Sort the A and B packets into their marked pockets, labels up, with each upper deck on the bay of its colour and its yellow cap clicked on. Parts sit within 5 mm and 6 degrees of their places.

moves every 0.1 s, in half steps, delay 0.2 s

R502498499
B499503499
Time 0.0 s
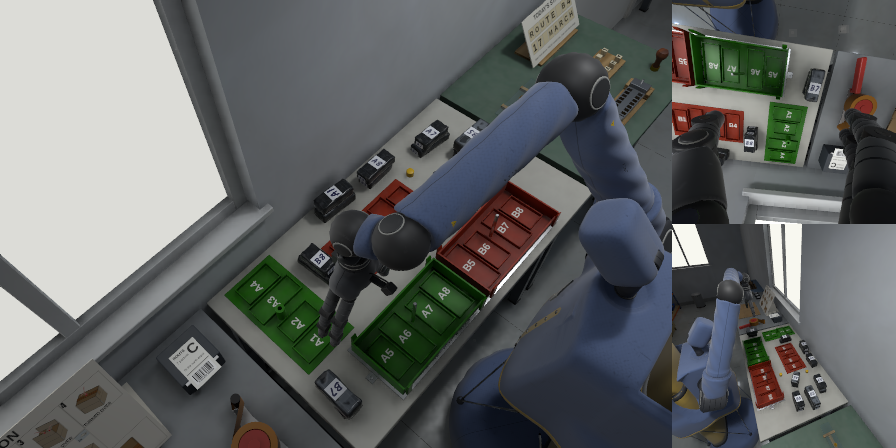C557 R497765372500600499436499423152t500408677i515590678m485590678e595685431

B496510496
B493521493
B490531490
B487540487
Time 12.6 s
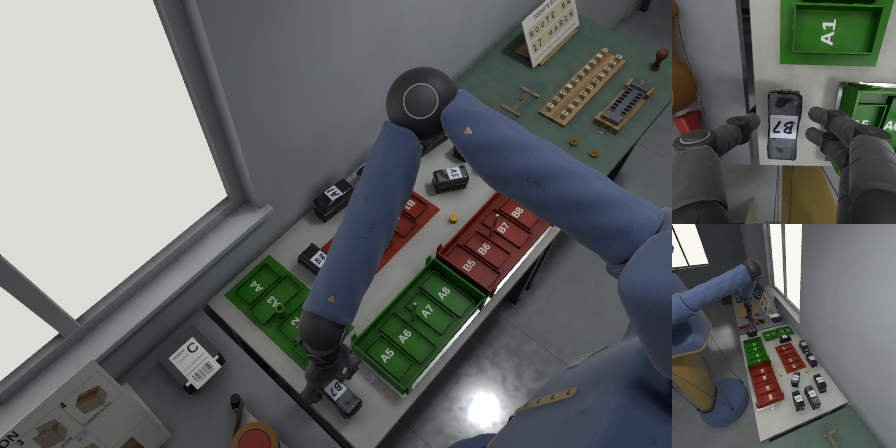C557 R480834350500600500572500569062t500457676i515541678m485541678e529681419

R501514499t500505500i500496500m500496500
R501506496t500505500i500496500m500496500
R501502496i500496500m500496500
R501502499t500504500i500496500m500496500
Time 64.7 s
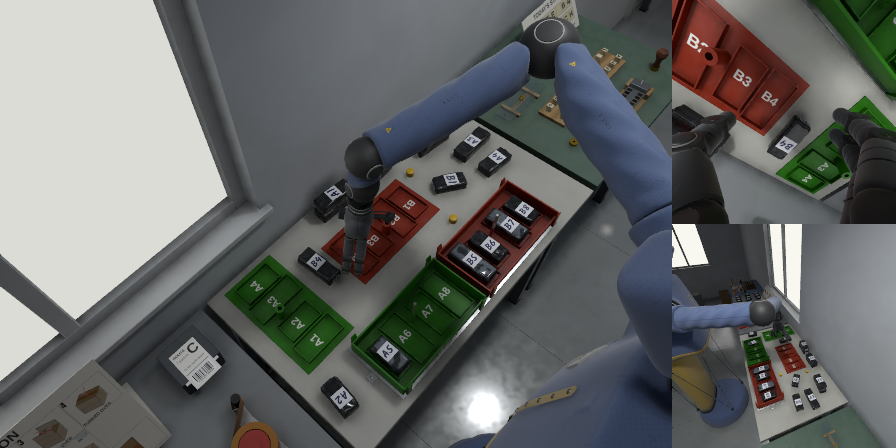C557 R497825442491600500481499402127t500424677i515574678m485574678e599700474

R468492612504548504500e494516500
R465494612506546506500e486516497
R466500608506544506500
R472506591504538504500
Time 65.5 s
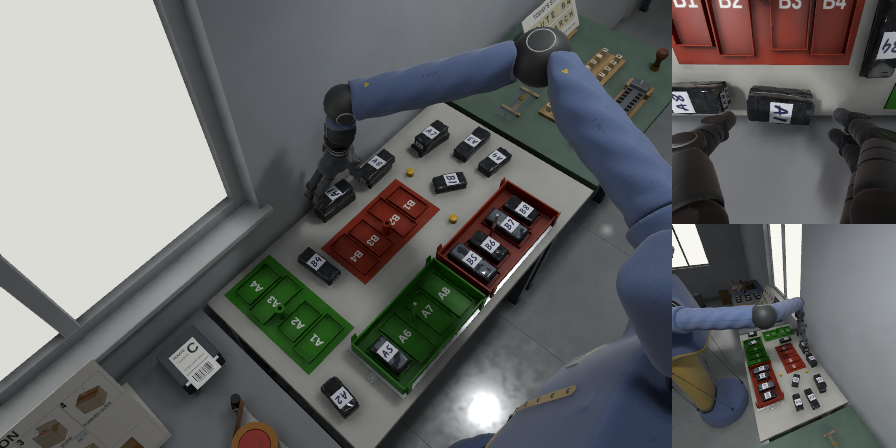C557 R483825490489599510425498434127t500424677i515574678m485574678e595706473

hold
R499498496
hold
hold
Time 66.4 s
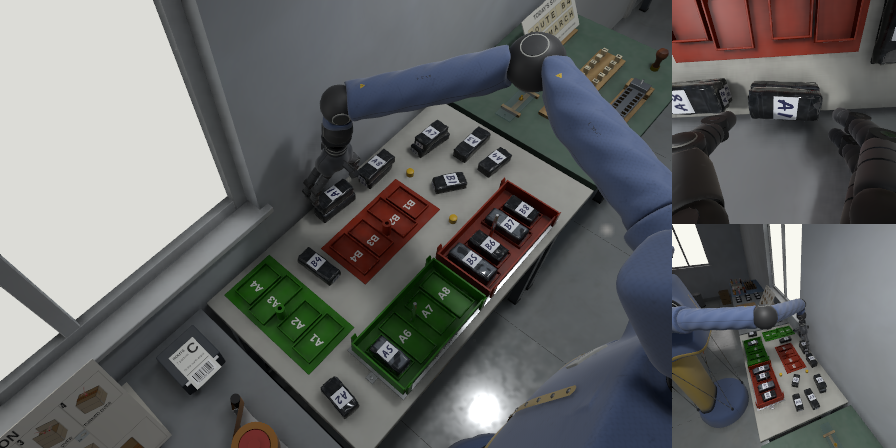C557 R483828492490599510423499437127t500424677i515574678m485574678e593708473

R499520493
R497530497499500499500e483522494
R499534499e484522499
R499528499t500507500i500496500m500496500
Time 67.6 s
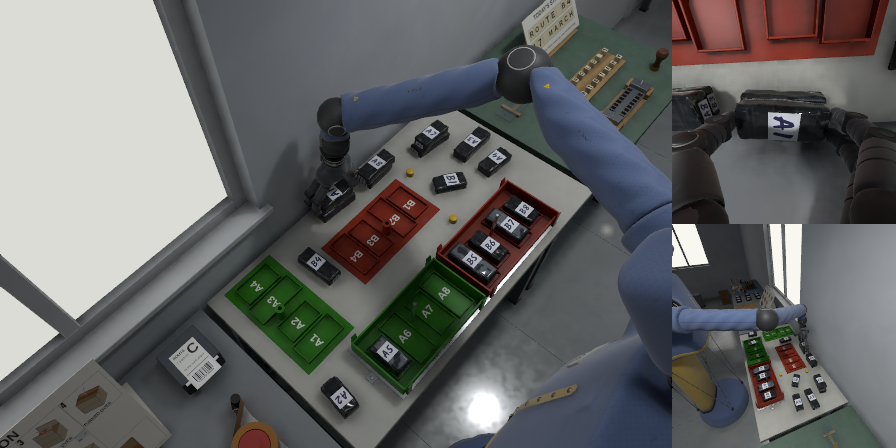C557 R482839491492599508423499437116t500430677i515569679m485569678e589714471

R497474477
R496478459500498500500
R493484431m500492501
R488488404500496500500e486494494
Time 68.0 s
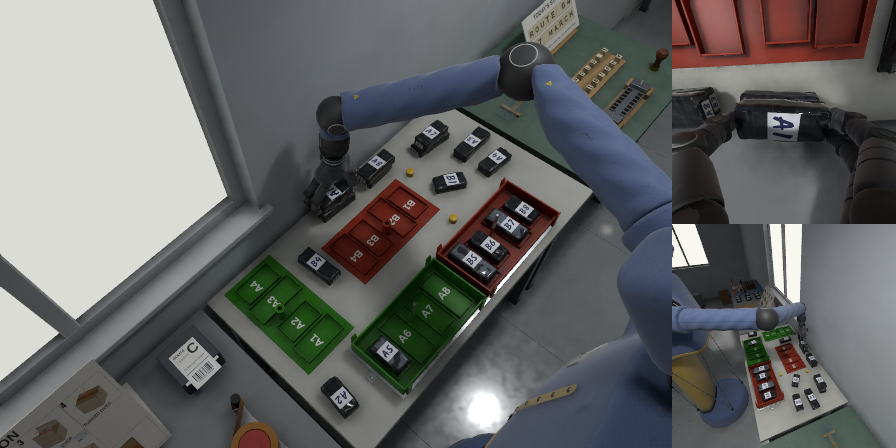C557 R482835487492599508423499436115t500429677i515567678m485567678e590712472

R487492388
R486494381499496499500
R487498380499496499500
R484498380499496499500
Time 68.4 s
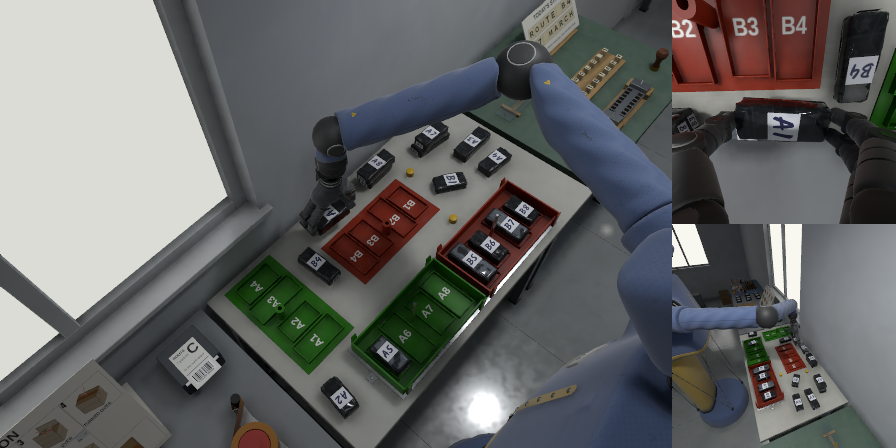C557 R479834464492599508425499434115t500430677i515567678m485567678e586711470

R486498378500496500500e458506480
R487500380500496500500e456506479
R486500378499496499500e449508477
R484498377499496499500e446510472
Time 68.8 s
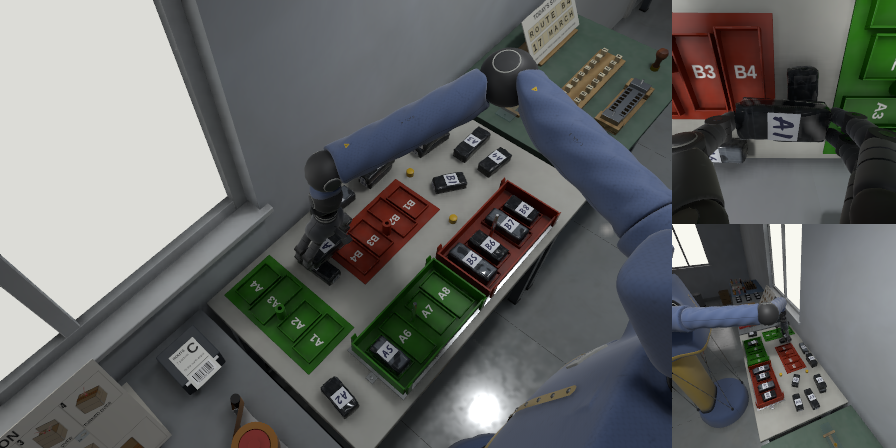C557 R476834438491599508427499432115t500430677i515567678m485567678e577712466

R484500380e446512472
R486504378500496500500
R486506381500496500500
R486510384497496500500
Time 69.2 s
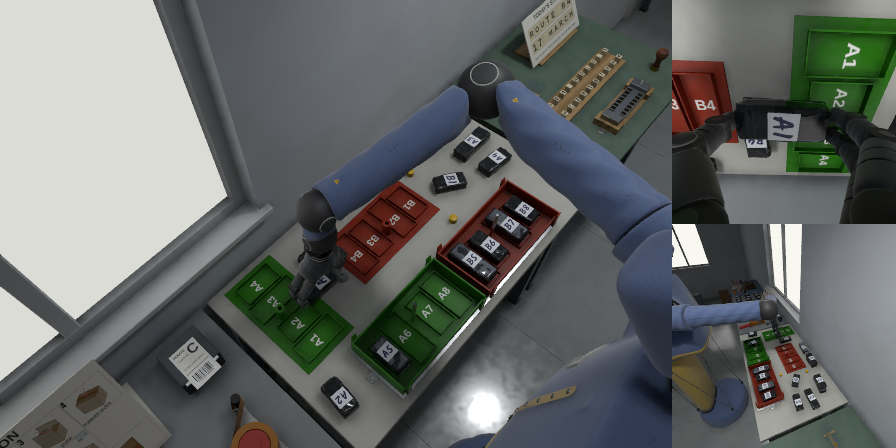C557 R472835412492599508428499430115t500430677i515567678m485567678e564714459

R488514404
R493520425500498500500
R496518453500498500500
R497514477
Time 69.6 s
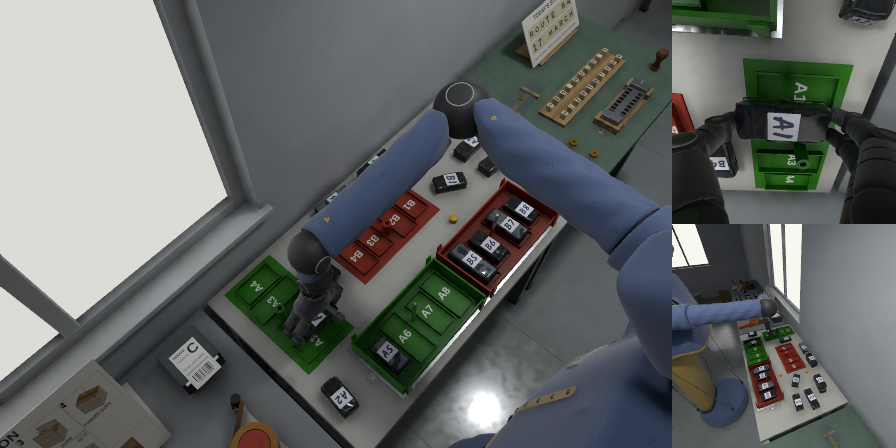C557 R470838392491599507430499429115t500430677i515567678m485567678e555718452

R499508493
hold
hold
hold
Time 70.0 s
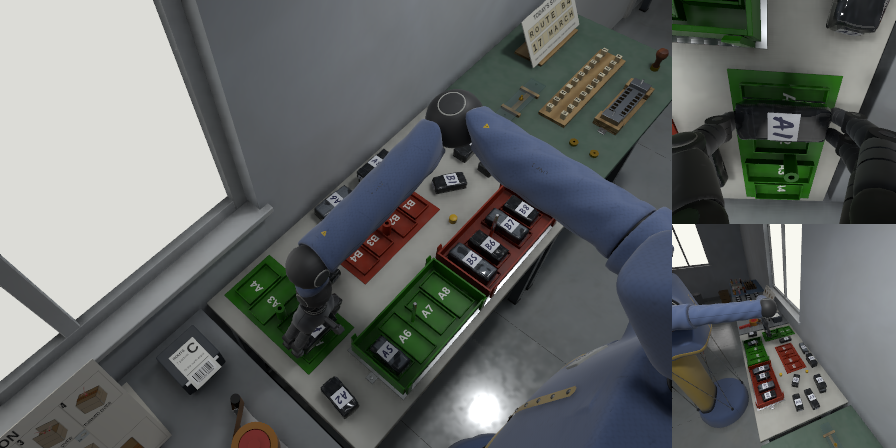C557 R469841388491599507430499428115t500430677i515567678m485567678e552721449

hold
R501498496
R504500493
R506502492
R506502492e483452489
R504504493e483452489
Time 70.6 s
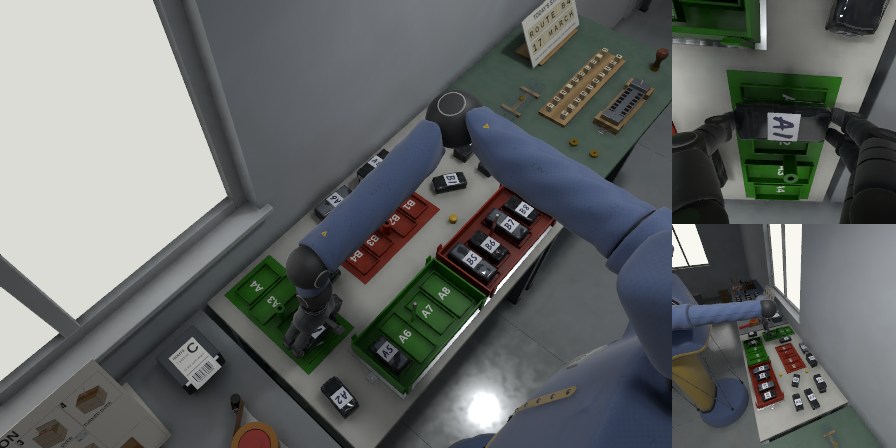C557 R470841387491599507430499428115t500430677i515567678m485567678e551722449

R500502494501500499500
R503508497
R500506500
R500508500
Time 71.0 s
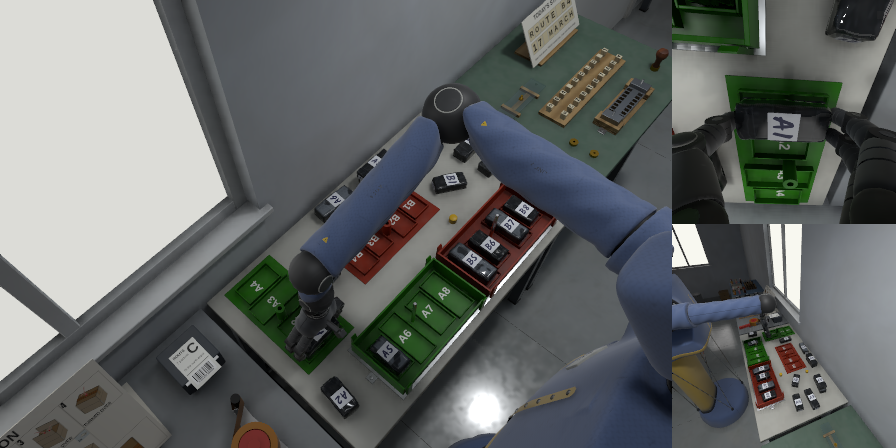C557 R470843386492599507430499428115t500430677i515567678m485567678e549716447

R500506497
R499506496
R499508496
R500506497t500505501i500496501m500496501
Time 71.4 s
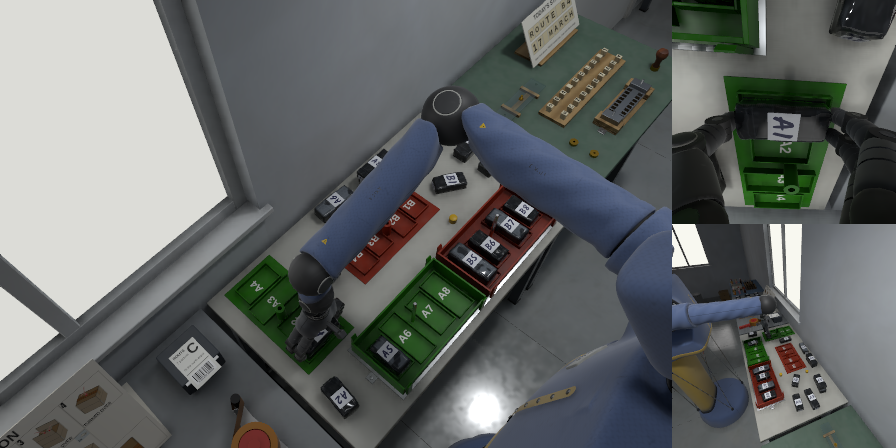C557 R470845386492599507430499428115t500430677i515567678m485567678e549717447

Rt500499500i500500501m500500501
Rt500498500i500501500m500501500
Rt500497500i500502500m500502500
Ri500503500m500503500
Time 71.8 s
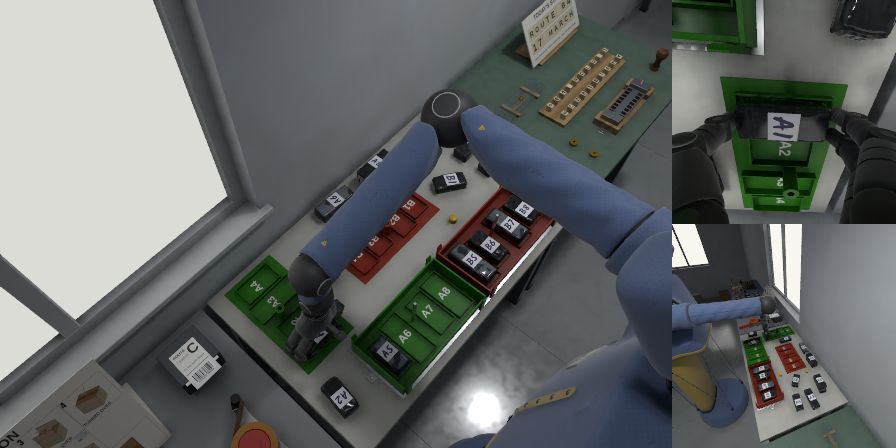C557 R470846386492599507430499428118t500428677i515569678m485569679e549718447

Ri500502500m500502500
hold
Ri500501500
Rt500501500
hold
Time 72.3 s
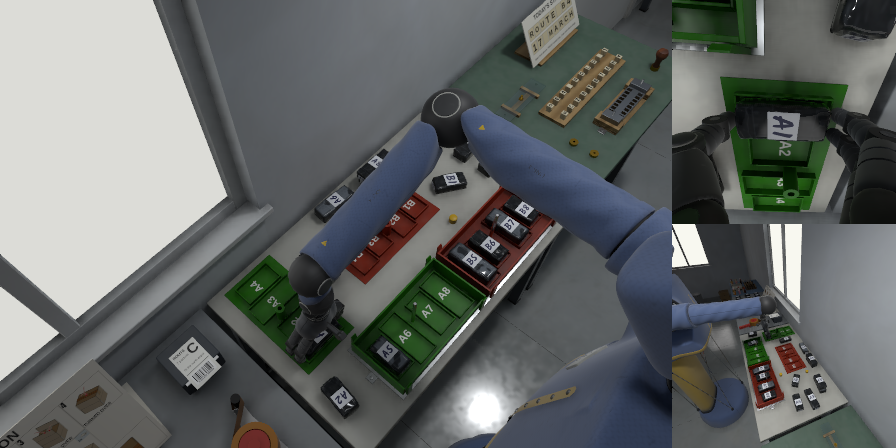C557 R470846386492599507430499428122t500426677i515571678m485571679e549718447

hold
R500486497t500495500i500505500m500506500
R501470499
R503460506
R506456517
R513460541e534470525
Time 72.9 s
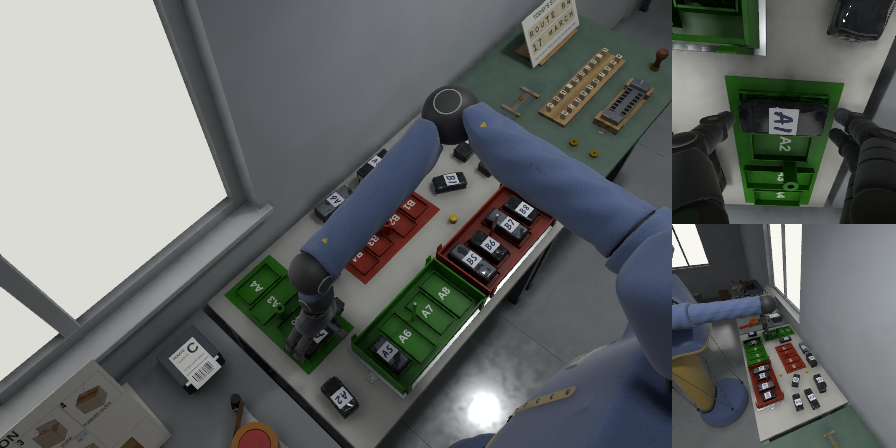C557 R470842386492599507430499428131t500422677i515576679m485576679e549716447

R523466568e551472539
R531472593499500499500e571474551
R534476605
R538486609
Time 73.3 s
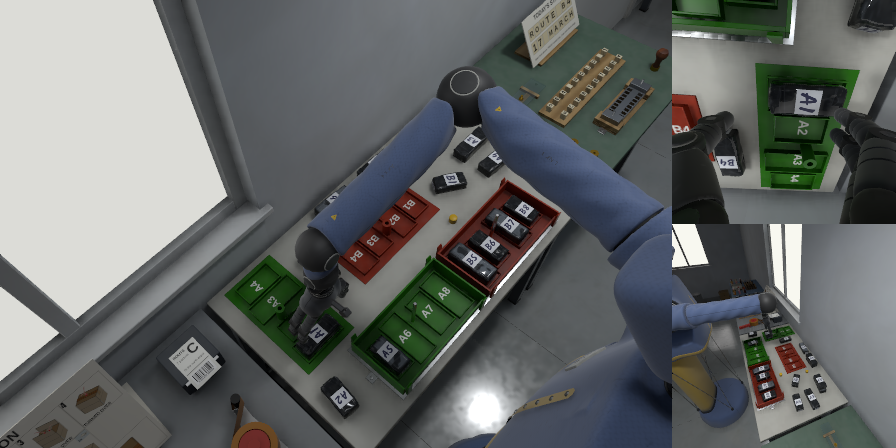C557 R475833401492599507430499428132t500421677i515576678m485577679e561707456

R537482613
R537488610500500497500e572486538
R537488610e572488535
R534488610e572490532
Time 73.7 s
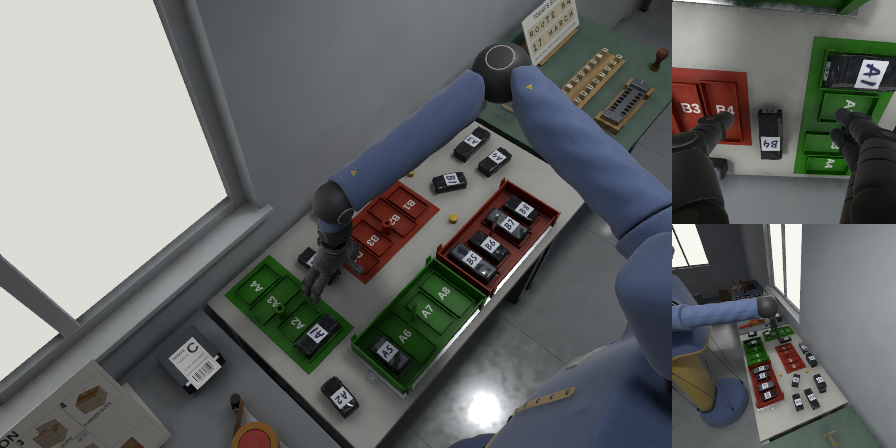C557 R484831426493600506430499428132t500421677i515576678m485577679e578705466

R537490610e567490527
R537486613501502499500e564494524
R537488610e561496521
R537488613e554494517
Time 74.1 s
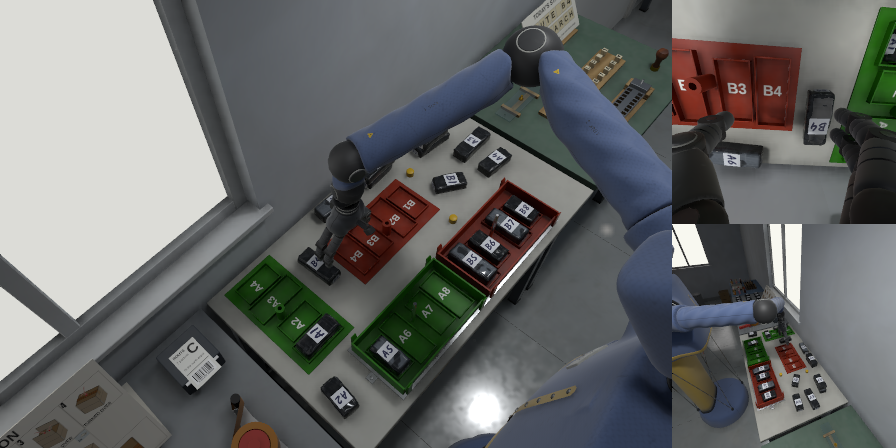C557 R491829448493600506430499428132t500421677i515576678m485577679e590702471

R537488613500500500500e551492514
R537488610
R538488612501500499500
R538488612500502497500
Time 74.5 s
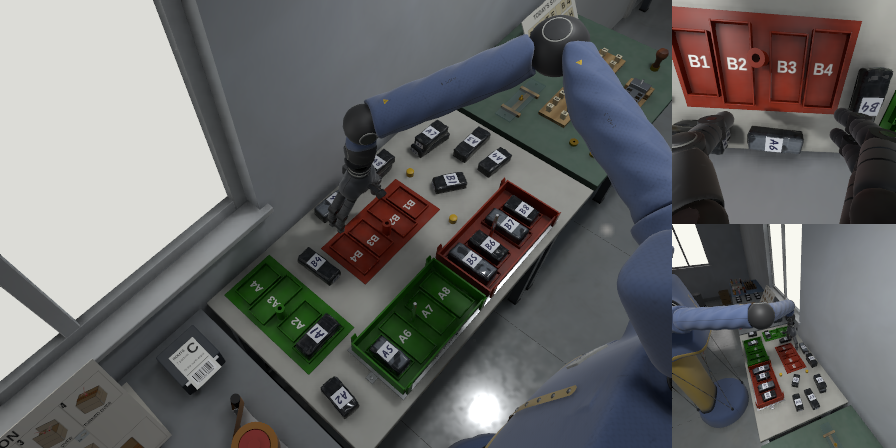C557 R500827474493600505430499429132t500421677i515576678m485577679e603700475

R537490610e523502506
R536494612e518502504
R534498607e508506503
R531504590
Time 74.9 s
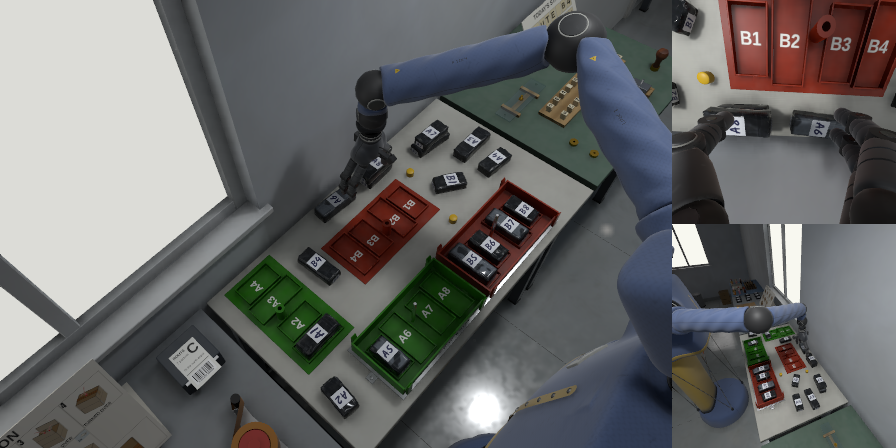C557 R509825502494600504430499429132t500421677i515576678m485577679e613699477

R524510569
R514514540
R506514514
R500506503
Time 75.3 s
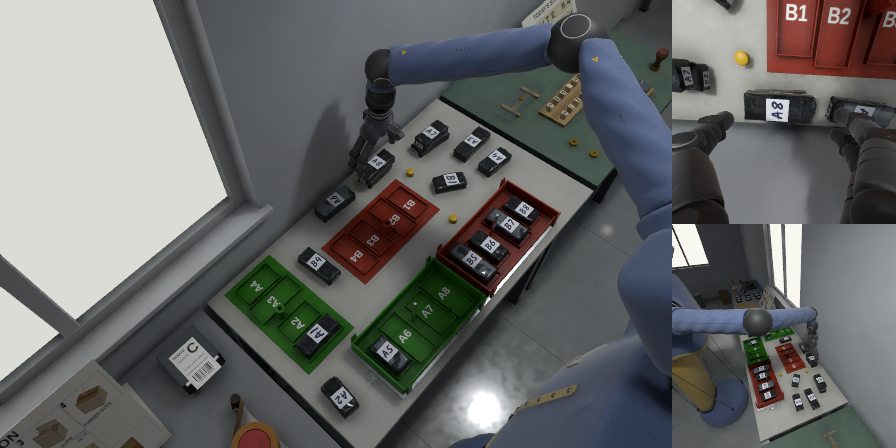C557 R515828518495600504430499429132t500421677i515576678m485577679e614702478

hold
hold
hold
hold
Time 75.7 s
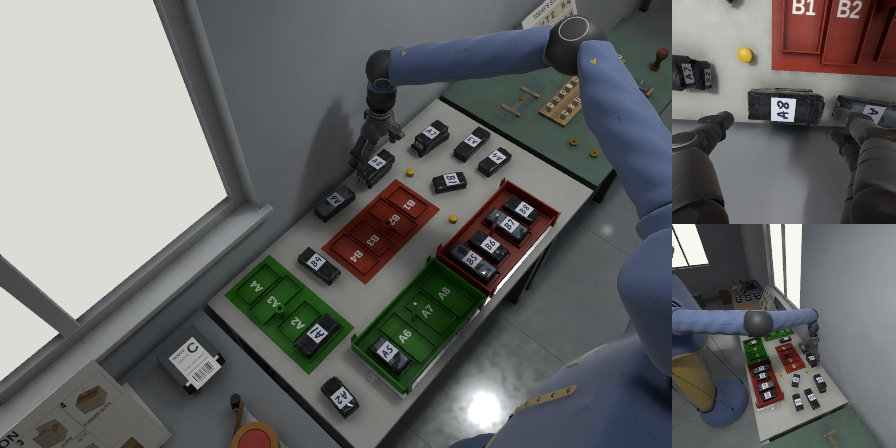C557 R515829519495600505430499429132t500421677i515576678m485577679e614702478

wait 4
R501504493499500499500
R503512492
R501522493500500497500
R500530494500500497500
R500532494
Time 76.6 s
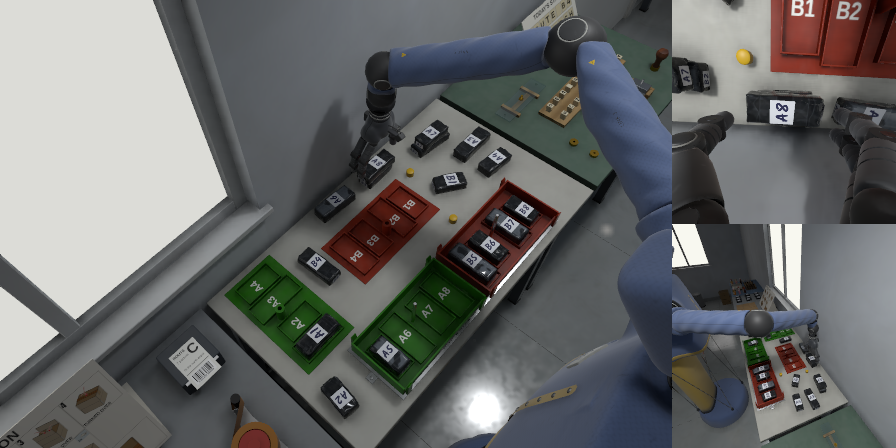C557 R515831519495600504430499429132t500421677i515576678m485577679e613703478

R500526497t500506500i500497499m500497499
R500516497t500512500i500489499m500490499
R500512497i500490500m500489500
R500506497t500501501i500500501m500500501
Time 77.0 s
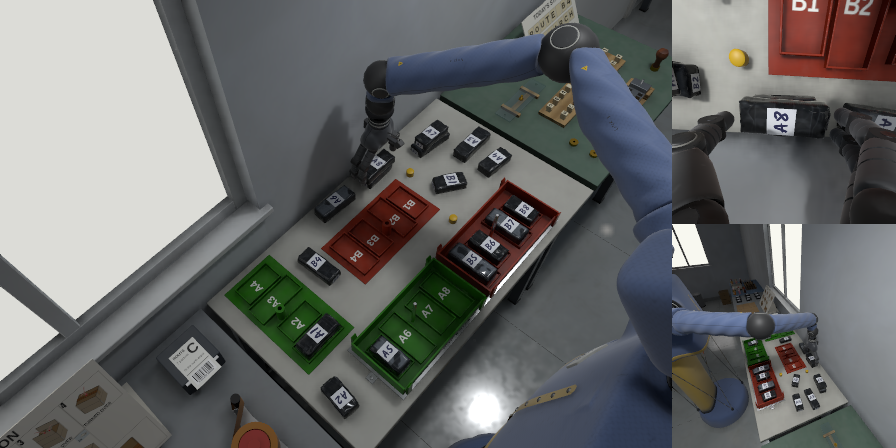C557 R515839518496600504430500429127t500425677i515574678m485574678e611708478

R500504497t500504502i500498502m500499502
R500506497t500509502i500494502m500495502
R499500496
R499486493t500510501i500492501m500493501e492492497
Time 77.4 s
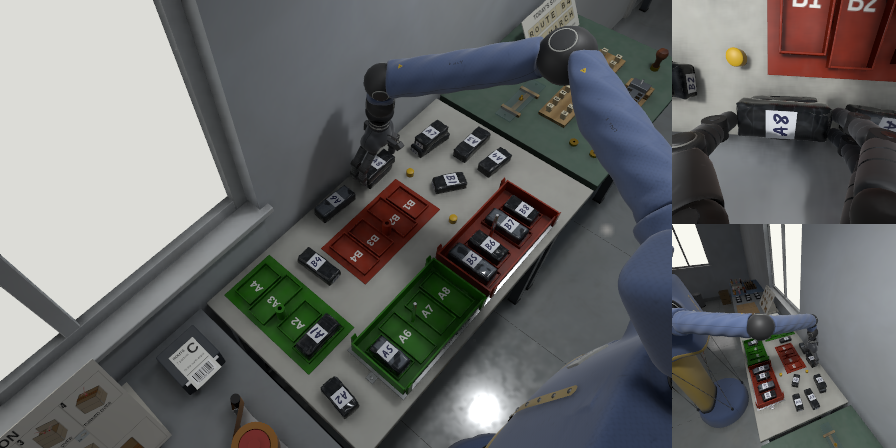C557 R515840518496600504430500429122t500427677i515572679m485572679e610709478

R500472489500496500500
R496458473500482500500
R491452452500468500500i500492501m500492501
R489462421499450499500
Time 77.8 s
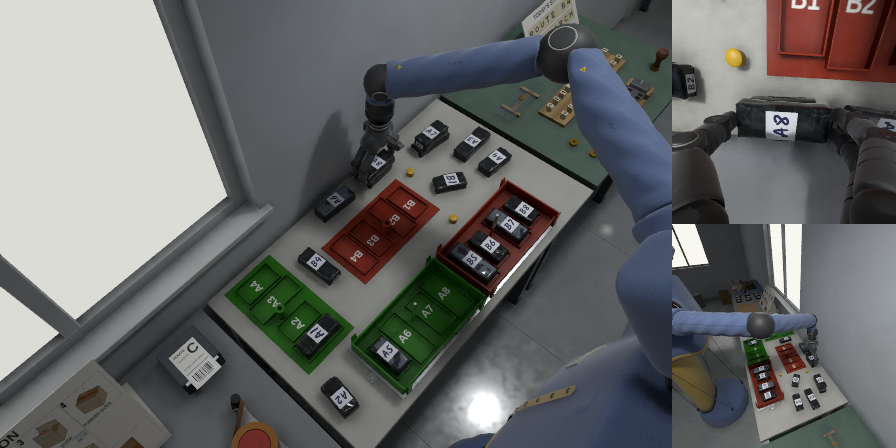C557 R515837517496600504432500427120t500429677i515571679m485572679e611705478

R484470397499434499500
R481482385500426500500e489466494
R480488378500420500500
R480494378499420499500
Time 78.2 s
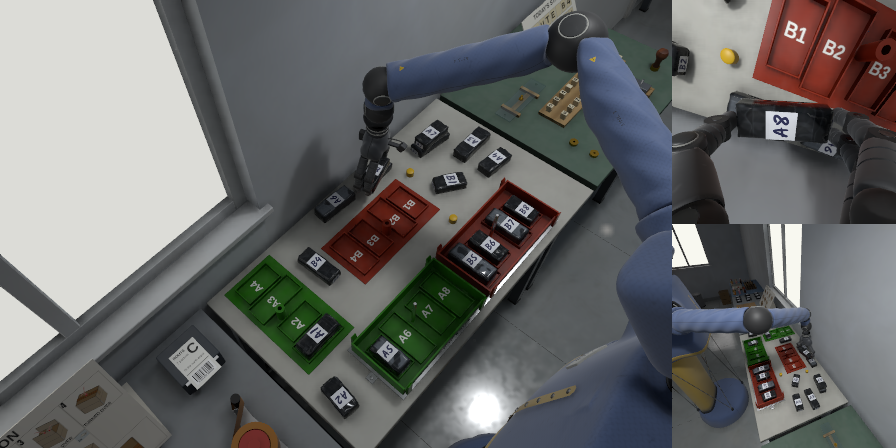C557 R512831502496600502461500408120t500428677i515571679m485571679e612699477

R481500377499420499500
R480502378499420499500e462482487
R480502378497420500500e452480483
R481500377497420500500e445478479
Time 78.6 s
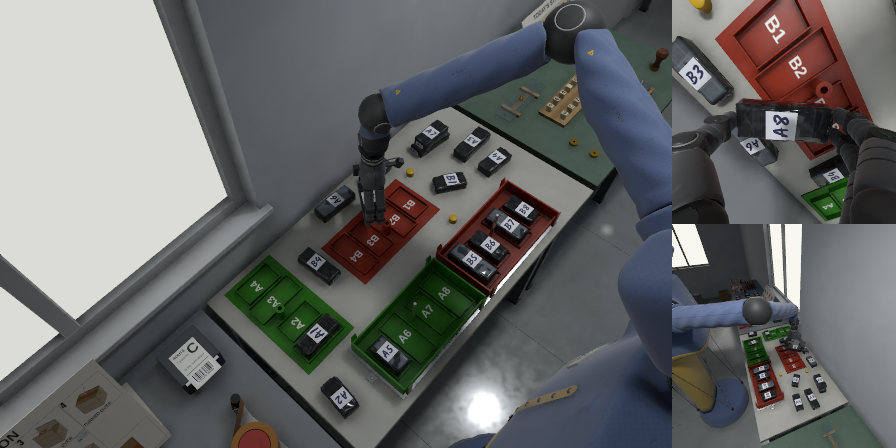C557 R507830472495600500528501404120t500428677i515571679m485571679e605690474

R481502377499420499500
R480508378499420499500
R480512381499422499500
R483522384497426500500e424496466
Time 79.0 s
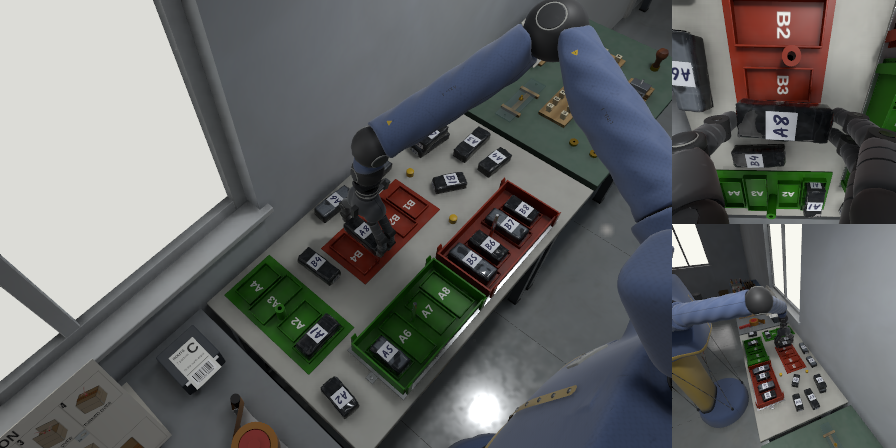C557 R503831446497600497579500438120t500428677i515571679m485571679e592685469

R483528395497432500500e426502466
R487536419500448500500
R491540446500466500500
R497534472499482501500
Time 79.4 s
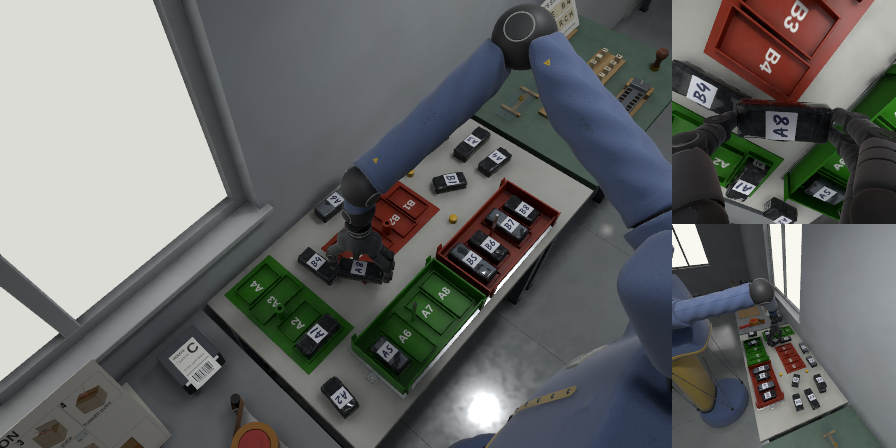C557 R499836424500600495599499483120t500428677i515571679m485571679e579684463

R500524489499494501500
R501510496
hold
hold
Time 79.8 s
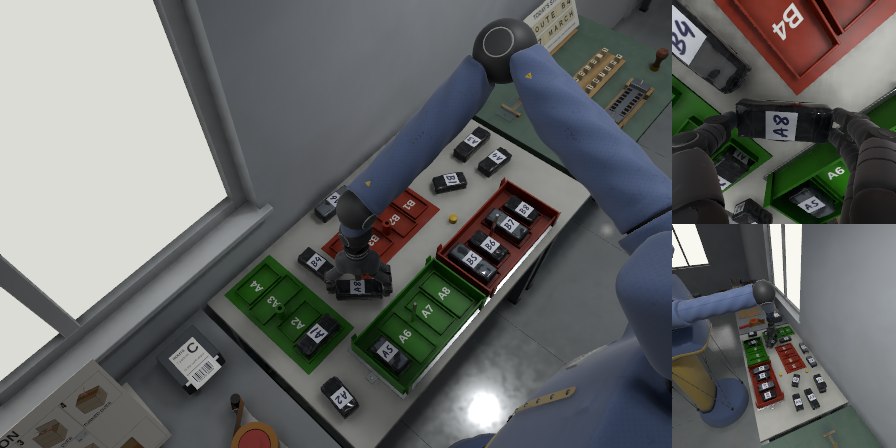C557 R498844417500600495600500500120t500428677i515571679m485571679e572689461

hold
hold
hold
hold
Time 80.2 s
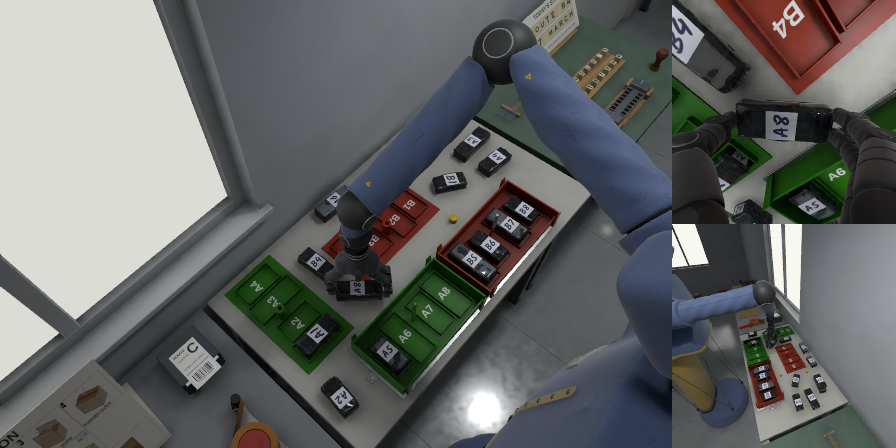C557 R498844417500600495600500500120t500428677i515571679m485571679e572690461

hold
R500498497
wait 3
R500500500
R500504500
R500506500501498499500
R499506499
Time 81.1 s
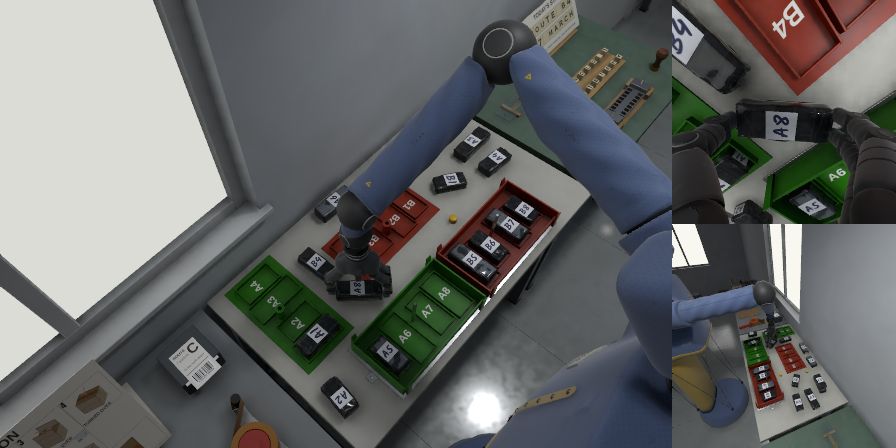C557 R498845417500600495600500500120t500428677i515571679m485571679e572690461

R499506499500500500500
R500508497e504524507
R500506497t500505500i500496500m500497500e506528508
Rt500501500i500500501m500500501
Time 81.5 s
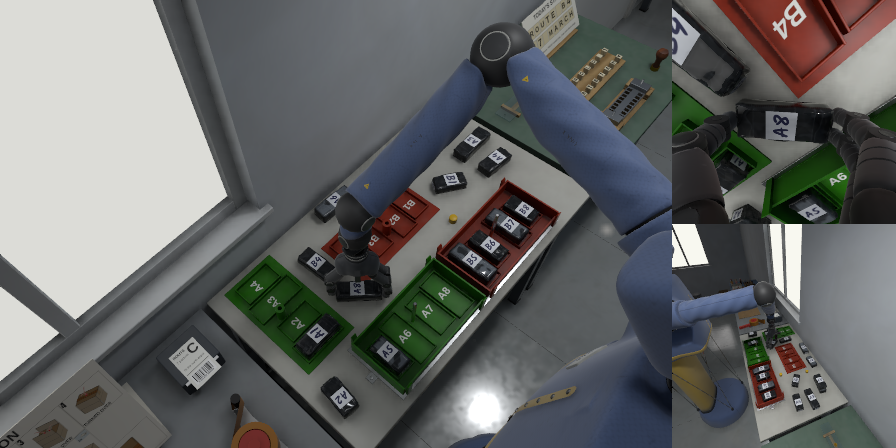C557 R498847417501600495600499501120t500428677i515571679m485571679e572693461

Rt500498500i500502500m500502500
Rt500498500i500502500m500502500
hold
Ri500501500
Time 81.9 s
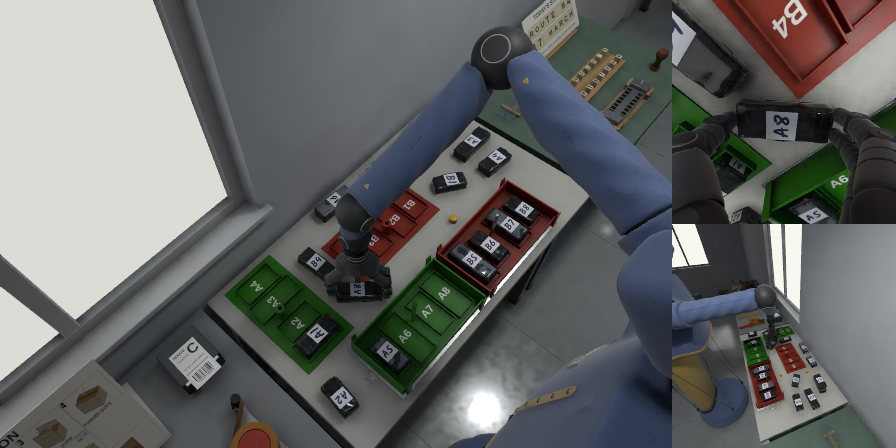C557 R498848417501600495600499501125t500426677i515573679m485573679e572694462

Rt500498500
hold
Rt500498500i500501500
Rm500501500
Rm500501499
R500494497
R500490497m500501499
R501484499
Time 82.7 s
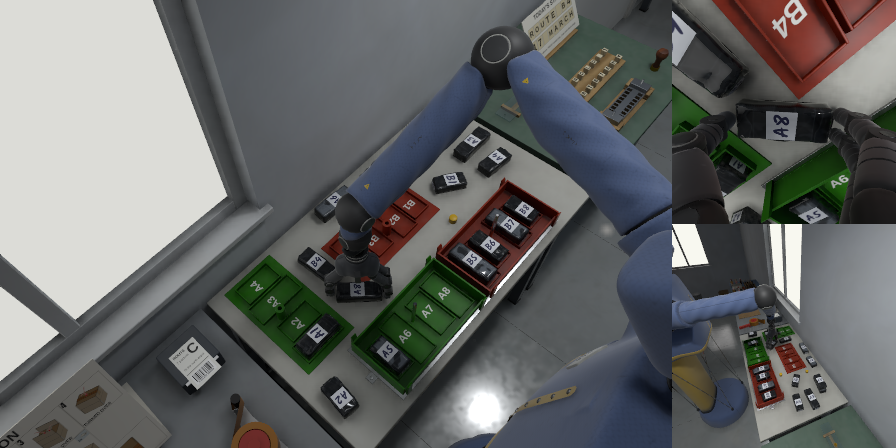C557 R498847417501600495600499501128t500424677i515575679m485574678e572694462

R501476499
R499468499t500509500i500493500m500491500
R499466496t500512499i500490499m500488500
R500468494500502500500i500490499m500488500
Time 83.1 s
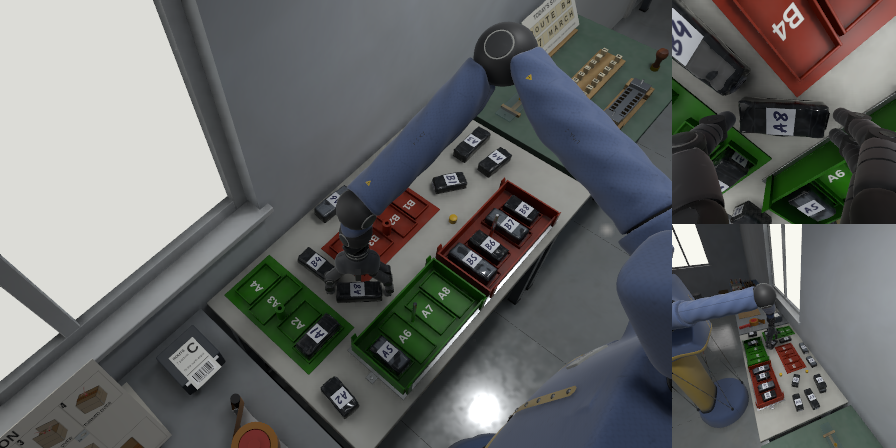C557 R498843418500600495600500501126t500425677i515574679m485573678e574691462

R500474497500508500500t500506500i500489500m500488500
R500480500501516499500t500504500i500488500m500487500
R500486497501524499500t500505500i500487500m500487500
R499490496500532500500t500507500i500488500m500488500e507506504
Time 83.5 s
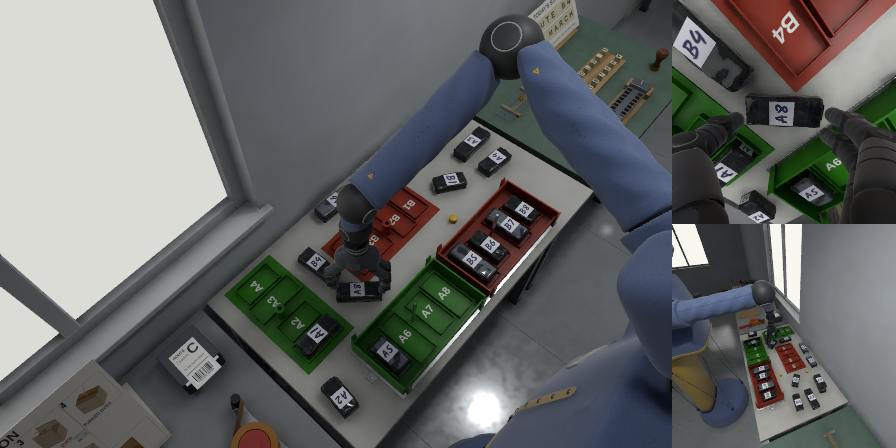C557 R498838417500600495600500496102t500436676i515562678m485559678e576688462

R500494497501540501500t500508500i500488500m500489500
R500496497503546500500t500509500i500495500m500495500
R500498497501552499500t500509500i500495500m500495500
R500498497501556499500t500512500i500496500
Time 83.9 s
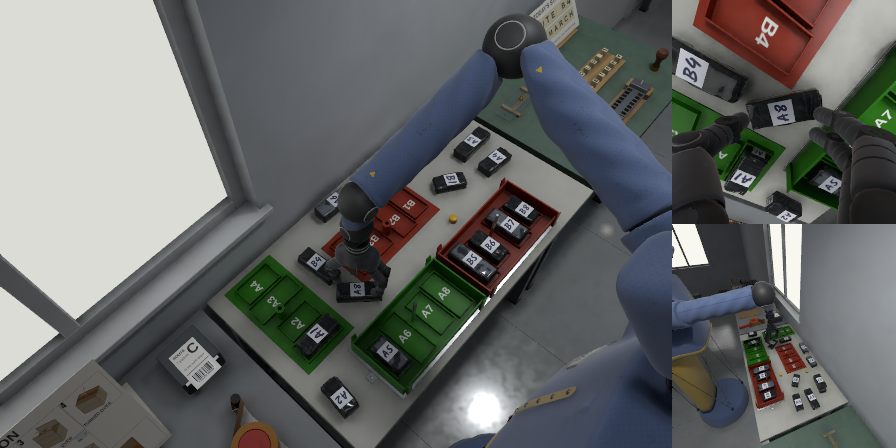C557 R498836417499600496595500470080t500444676i515547678m485545678e577689463

R500498497501558499500t500502500m500497500e501520504
R499498496503558500500t500502500m500499500
R499498496503560500500t500501500m500499500
R501500496501560499500t500507500i500497500m500496500
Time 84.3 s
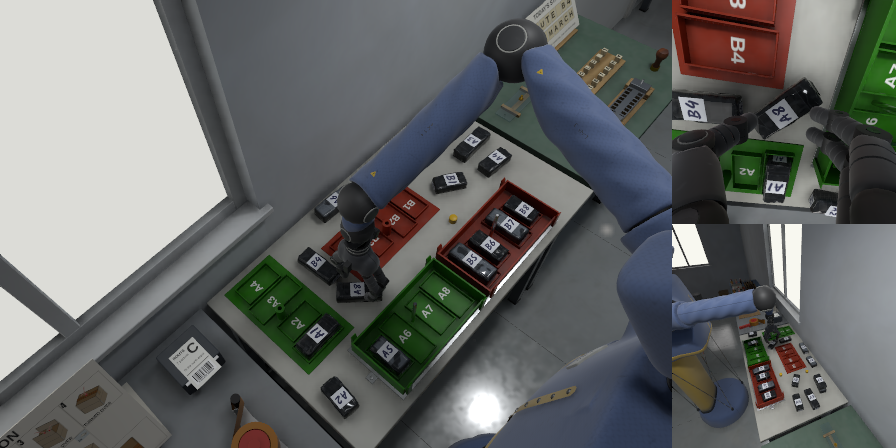C557 R498836417498600498570500428067t500452676i515543678m485542678e579693465

R500498497501556499500t500501500i500499500m500499500e499518501
R499496499501554499500t500504500i500496500m500497500
R499498496501550499500t500501500i500501500m500502500
R500498497501542499500t500501500i500501500
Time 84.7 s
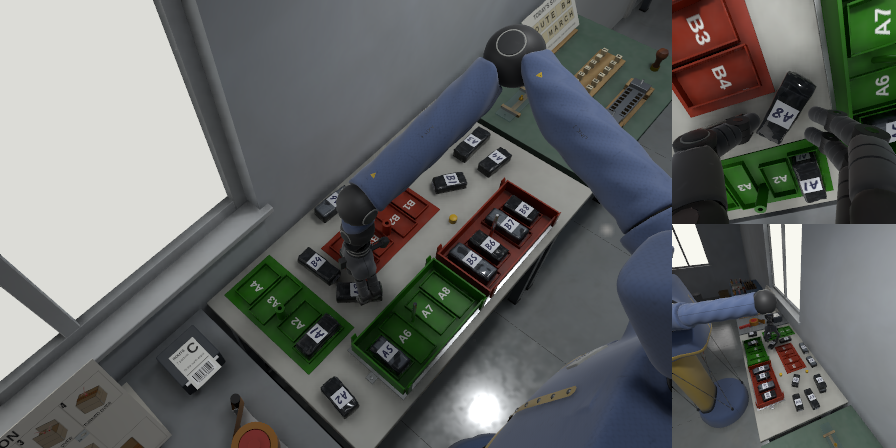C557 R498836417498600499537500407062t500456676i515541678m485540678e579697466

R500498497500536497500
R500498497500528497500
R500498497500518500500
R499496499500510500500
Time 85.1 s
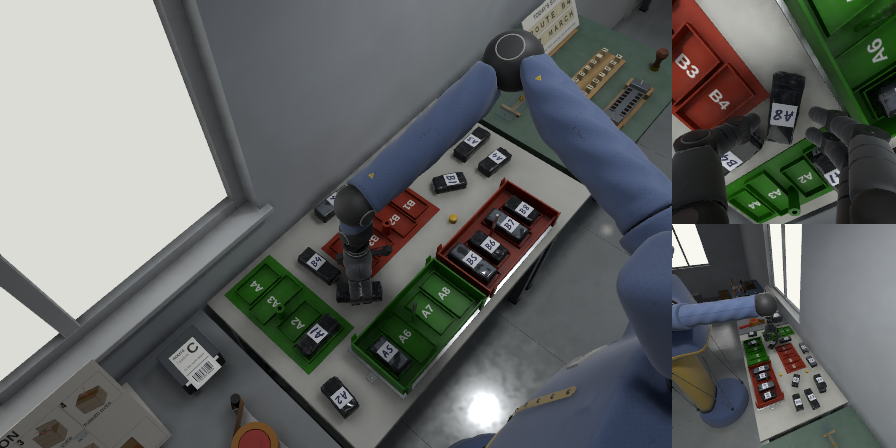C557 R498837417500600500507500400062t500457676i515541678m485541678e579700466

hold
hold
hold
R500498497
hold
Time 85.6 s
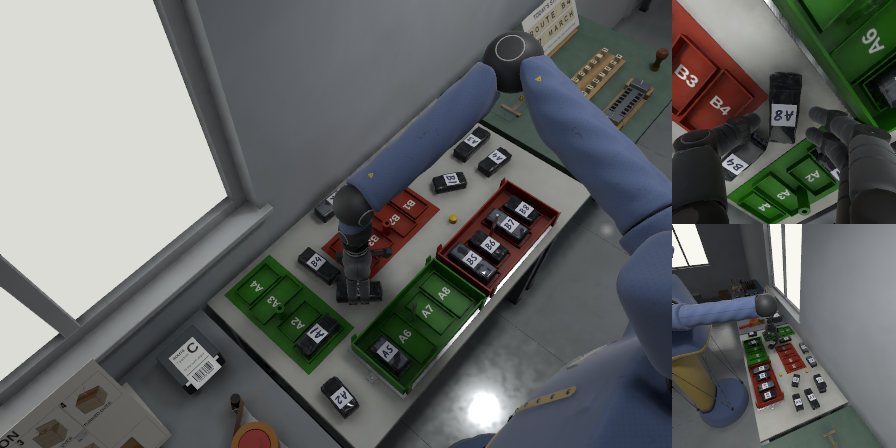C557 R498836417500600500500500400062t500457676i515541678m485541678e580701466

hold
R500506497
R500514497e497508500
R500524497501500501500
R500528497
R501528499
R501524499t500504500i500496500m500496500
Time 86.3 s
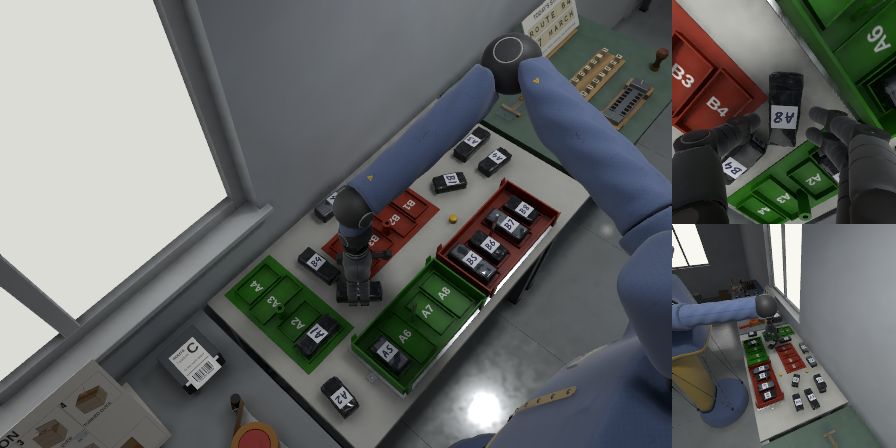C557 R498840417500600500500500400062t500457676i515541678m485541678e579703466

R500518497t500505500i500495500m500495500
R499512496t500505500i500495500m500495500
R499506496t500505500i500495500m500495500
R500502497t500501500i500499500m500499500
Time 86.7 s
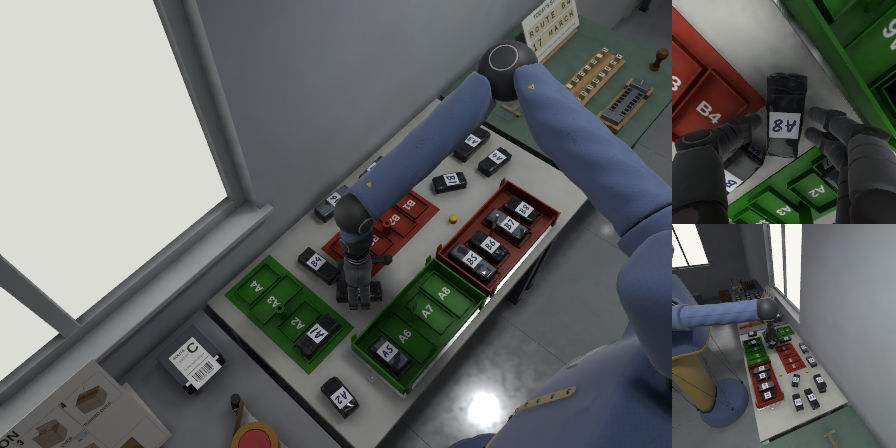C557 R498846417500600500500500400055t500461677i515538678m485538678e578707466

R500500497t500503500i500498500m500498500
R500498497t500506499i500495499m500495499
R500486497t500510497i500492498m500492498
R503468497
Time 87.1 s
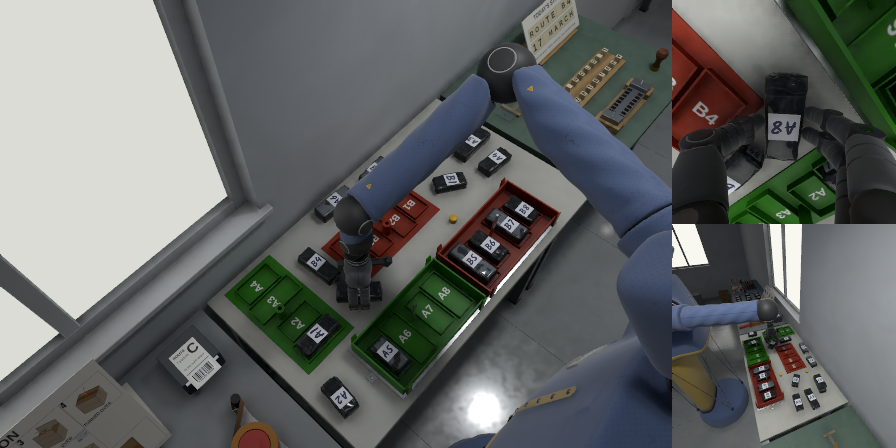C557 R498847417500600500500500400049t500464677i515535678m485535678e578708466

R514442497503504500500t500510498i500492499m500492499e516460504
R531424494504512499500e521446504
R552420493507520499500
R574426489508528497500i500492498
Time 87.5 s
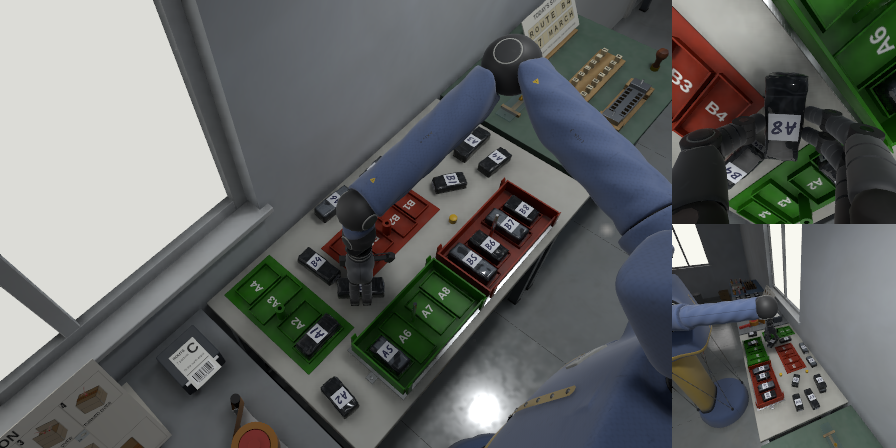C557 R501836417500600502496502400047t500465676i515535678m485535678e581700467

R595436487511538497500
R609448487513544496500e544460510
R616462486513546493500e535466507
R617474484513546493500e524472501
